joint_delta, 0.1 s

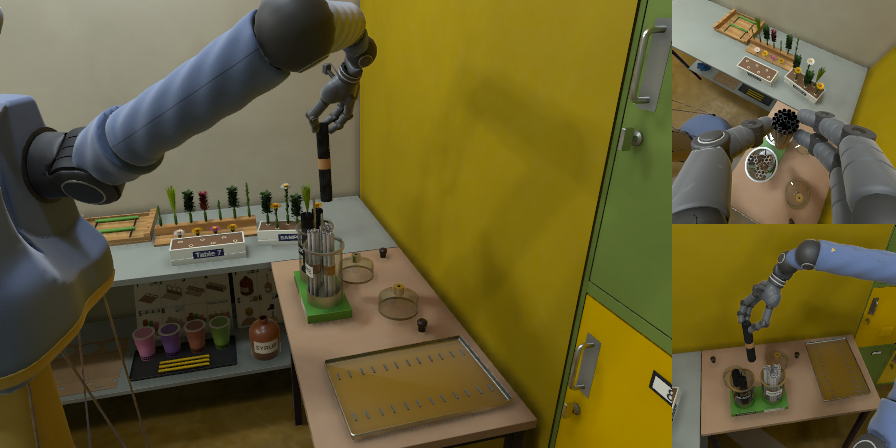R joints 37 126 -35 112 -43 48 165, 517 -665 1308, 46 43 -78, 70 -71 2, 27, tips 0 -25 177, 15 26 178, -15 24 178. Torso joints 712. Base. Camera -865 -853 1603, 91 10 -39, 11 -99 -2

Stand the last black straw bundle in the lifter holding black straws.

R501483516502501494521485t500517494i500487496m500487496 B500500500
